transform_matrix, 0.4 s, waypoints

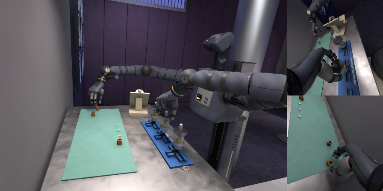R 683 -317 916, 0 0 -100, 71 70 0, 31, tips 15 24 124, 24 70 125, 6 69 126, -10 40 66, -22 39 60. L 410 108 988, 0 0 -100, -35 94 0, 57, tips 15 -10 124, 23 -83 126, 6 -82 125, -10 -40 65, -21 -39 59. Base. Camera 777 749 1281, -35 -90 -27, -94 34 8
right matrix: -0.703 0.712 -0.002 0.683 0.712 0.703 0.000 -0.317 0.001 -0.002 -1.000 0.916; gripper: 0.031; thumb: 0.015 0.024 0.124; index: 0.024 0.070 0.125; middle: 0.006 0.069 0.126; ring: -0.010 0.040 0.066; little: -0.022 0.039 0.060
left matrix: -0.937 -0.349 -0.003 0.410 -0.349 0.937 0.001 0.108 0.003 0.002 -1.000 0.988; gripper: 0.057; thumb: 0.015 -0.010 0.124; index: 0.023 -0.083 0.126; middle: 0.006 -0.082 0.125; ring: -0.010 -0.040 0.065; little: -0.021 -0.039 0.059
base: 0.000 0.000 0.000

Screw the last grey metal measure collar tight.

right matrix: -0.703 0.712 -0.002 0.684 0.712 0.703 -0.001 -0.317 0.001 -0.002 -1.000 0.916; index: 0.024 0.069 0.125; ring: -0.010 0.040 0.067; little: -0.022 0.040 0.060
left matrix: -0.569 -0.823 0.002 0.410 -0.823 0.569 -0.003 0.108 0.001 -0.004 -1.000 0.989; gripper: 0.058; middle: 0.006 -0.083 0.125; ring: -0.010 -0.040 0.066
